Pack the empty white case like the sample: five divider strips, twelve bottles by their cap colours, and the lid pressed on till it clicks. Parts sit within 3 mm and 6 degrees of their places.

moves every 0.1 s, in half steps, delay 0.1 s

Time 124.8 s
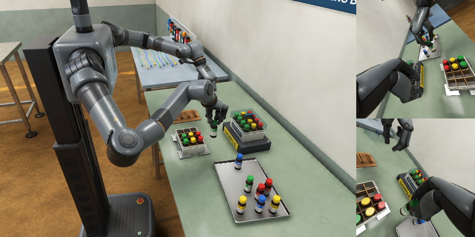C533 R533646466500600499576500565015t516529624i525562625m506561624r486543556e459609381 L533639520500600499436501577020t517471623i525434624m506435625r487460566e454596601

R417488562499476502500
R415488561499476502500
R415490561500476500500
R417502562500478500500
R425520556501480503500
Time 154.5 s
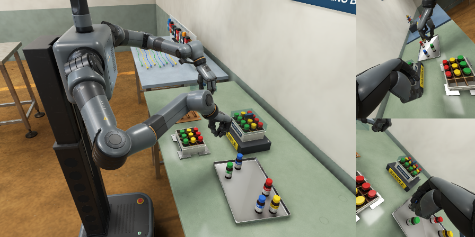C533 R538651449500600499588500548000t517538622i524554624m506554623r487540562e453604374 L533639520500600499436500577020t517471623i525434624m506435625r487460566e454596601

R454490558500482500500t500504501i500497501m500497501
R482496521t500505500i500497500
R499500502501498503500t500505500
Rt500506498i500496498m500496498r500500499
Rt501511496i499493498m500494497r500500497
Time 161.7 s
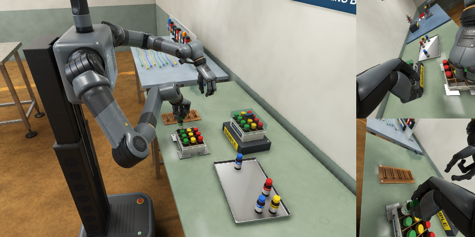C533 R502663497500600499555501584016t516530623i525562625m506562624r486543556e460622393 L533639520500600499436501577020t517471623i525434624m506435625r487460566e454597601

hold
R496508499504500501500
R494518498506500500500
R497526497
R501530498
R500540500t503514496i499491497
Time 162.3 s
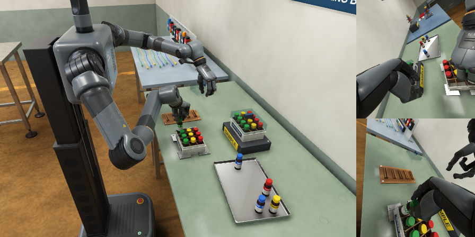C533 R501667497500600502555499584016t516530623i525562625m506562624r486543556e457623392 L533639520500600499436501577020t517471623i525434624m506435625r487460566e454597601

R499550502
R501544503
R500532500
R500516500
hold
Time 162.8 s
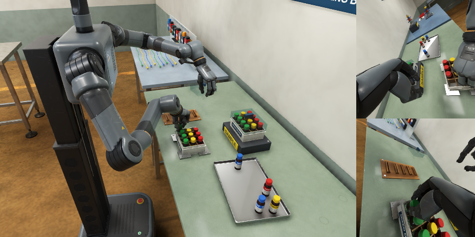C533 R501677497500600502554499584016t517530623i525562625m506562624r486543556e455626393 L533639520500600499436501577020t517471623i525434624m506435625r487460566e454597601

hold
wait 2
R500500500t500507498i500496499m500497499
R500502500t500499500i500499500m500499500
R498504499i500501500m500501500
Rt500499500i500502500m500502500
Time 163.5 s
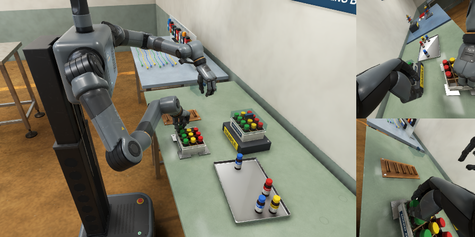C533 R501678497500600502554499584017t517528623i525562625m506562624r486543556e455626393 L533639520500600499436501577020t517471623i525434624m506435625r487460566e454597601

R500500500t500499500i500503500m500503500
R500496500t500498500i500503500m500503500
R500478500t500492500i501509500m500509500r500499504
R501458496t500494500r500499505
R510446482500502500500m500506500r500499505e517472481
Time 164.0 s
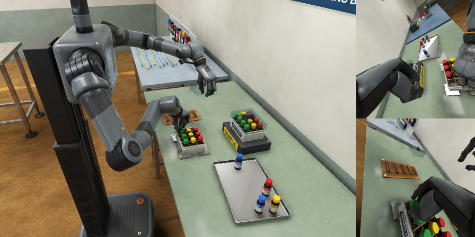C533 R501677497500600502554499584026t517525624i525568625m506567624r487542557e455626393 L533639520500600499436501577020t517471623i525434624m506435625r487460566e454597601

R522446467500504500500r500499505
R543466445500508500500r500499505
R556490424499512502500r500499504
R564502414499514502500
R566504415500516500500
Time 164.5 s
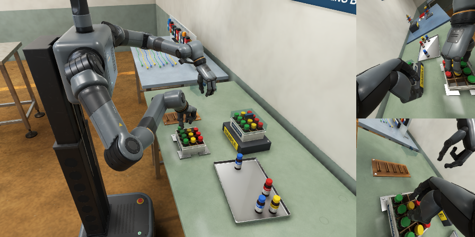C533 R510666486500600502559499580036t517521624i526573625m506573624r487540566e456617385 L533639520500600499436501577020t517471623i525434624m506435625r487460566e454597601

R565506417498514499500
R565506417498514499500
R565506417500514500500
R563506416500514500500
R565504417498514499500
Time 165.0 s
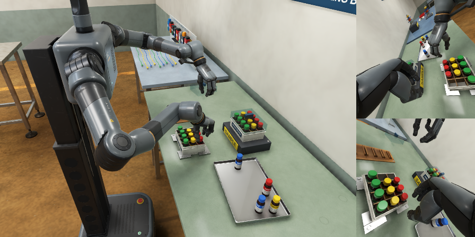C533 R529668460500600502571499571036t517521624i526573625m506573624r487540566e453606375 L533639520500600499436501577020t517471623i525434624m506435625r487460566e454597601

R565504417498514499500
R565506417500514500500
R565506417500514500500
R565504417498514499500
R565504417498516499500e516482502
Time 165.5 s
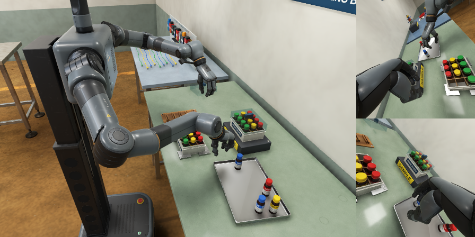C533 R545669439500600501579499562036t517521624i526573625m506573624r487540566e454601374 L533639520500600499436501577020t517471623i525434624m506435625r487460566e454597601

R565504417500516500500e520486505
R565504417500514500500
R565506417498514499500
R566504415498514499500
R565504417500514500500
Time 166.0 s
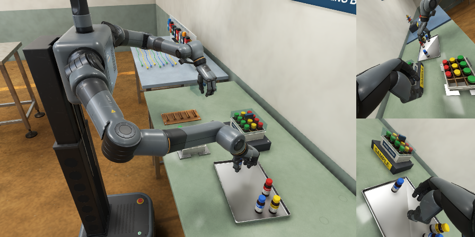C533 R564670413500600501587500549036t517521624i526573625m506573624r487540566e462599377 L533639520500600499436501577020t517471623i525434624m506435625r487460566e454597601

R565504417498514499500
R567504418498514499500
R565504419498514499500
R553502434498512499500
R538502452498508499500
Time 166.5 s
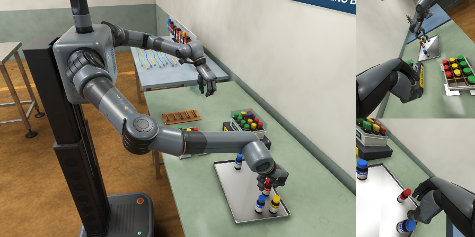C533 R579671392500600501593500538036t517521624i526573625m506573624r487540566e472600386 L533639520500600499436501577020t517471623i525434624m506435625r487460566e454597601

R519500475
hold
hold
hold
hold
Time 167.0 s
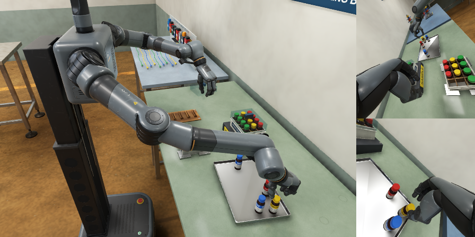C533 R584672386500600500594500535036t517521624i526573625m506573624r487540566e479599393 L533639520500600499436501577020t517471623i525434624m506435625r487460566e454597601

hold
hold
R501508498t500505500i499494500m500495500
R499516496
R499518496t500505500i499494500m500495500
